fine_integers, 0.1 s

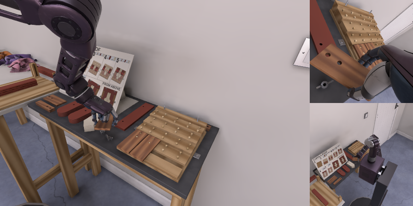R 354 -361 81, 1 1 -100, 38 -92 0, 51, tips 12 8 105, 20 71 105, 6 71 105, -9 35 47, -18 35 43. Base. Camera -67 -706 475, 81 30 -50, 38 -92 6
35370,-36111,8079,-30783,-6089,-148,5061,1241,756,10454,2024,7066,10535,553,7088,10501,-881,3524,4701,-1840,3516,4259,0,0,0

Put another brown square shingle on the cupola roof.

34475,-41654,8121,-31195,-3935,-62,3604,1337,2017,10357,1912,6397,10513,530,6517,10442,-900,3540,4694,-1805,3518,4242,0,0,0
